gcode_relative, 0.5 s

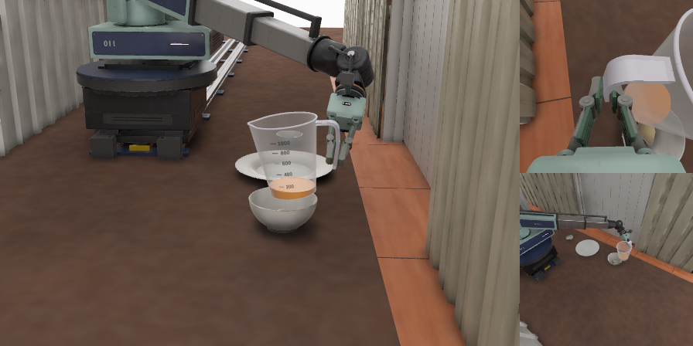R 757 558 196, 75 -19 -63, -16 -98 10, 11. Base. Camera 1904 491 554, -94 -7 -33, -7 100 0

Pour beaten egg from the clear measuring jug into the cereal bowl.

G91 G1 X-60.2 Y77.0 Z18.1 A8.8 B-1.4 C4.8 S0.2
